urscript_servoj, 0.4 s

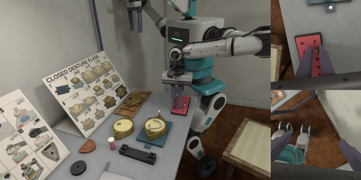R joints 158 48 -114 106 -41 106 -124, 310 -230 336, 0 0 -100, 0 -100 0, 128. L joints 115 67 -118 128 94 -80 101, 353 280 34, 0 0 -100, 69 -73 0, 17. Torso joints 318. Base. Camera 786 852 497, -32 -83 -46, -91 41 -9
servoj([2.7526, 0.8344, -1.9853, 1.8535, -0.7074, 1.8571, -2.1612]) # right
rq_move(0) # right
servoj([2.0100, 1.1722, -2.0678, 2.2282, 1.6475, -1.3987, 1.7640]) # left
rq_move(222) # left
set_torso([0.318])
set_base([0.000, 0.000, 0.0000])

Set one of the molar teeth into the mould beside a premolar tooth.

servoj([2.7515, 0.8347, -1.9858, 1.8547, -0.7082, 1.8557, -2.1610]) # right
servoj([2.0141, 1.1641, -2.1065, 2.2262, 1.6302, -1.3681, 1.7660]) # left
rq_move(255) # left
set_base([0.000, 0.000, 0.0001])
